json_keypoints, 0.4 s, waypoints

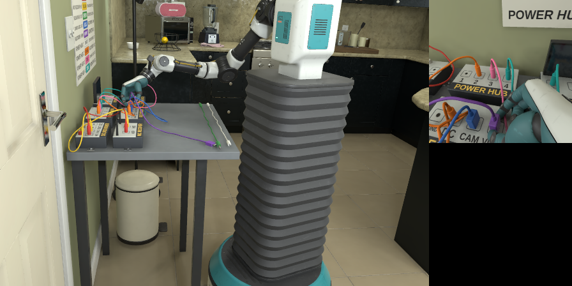R 544 -369 912, 21 59 -78, 93 -36 -3, 10, tips 16 29 124, 15 64 125, 6 44 71, -10 41 62, -21 39 56. Base. Camera 943 1206 1338, -43 -84 -34, -90 44 6
{"arm": {"points": [518.9, -439.8, 1006.3, 529.9, -363.9, 912.9, 557.4, -374.7, 912.0], "thumb": [15.7, 29.5, 124.1], "index": [15.3, 64.2, 125.1], "middle": [6.2, 43.8, 71.1], "ring": [-10.3, 40.8, 62.1], "little": [-21.5, 39.5, 55.7]}, "base": [0.0, 0.0, 0.000]}

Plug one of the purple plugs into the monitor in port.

{"arm": {"points": [517.6, -442.5, 1009.7, 528.2, -365.9, 916.7, 556.6, -377.1, 915.7], "thumb": [14.6, 28.5, 124.2], "index": [15.2, 64.4, 124.9], "middle": [6.3, 43.5, 74.4], "ring": [-10.3, 40.7, 64.8], "little": [-20.7, 38.7, 63.1]}, "base": [0.1, 0.1, 0.000]}
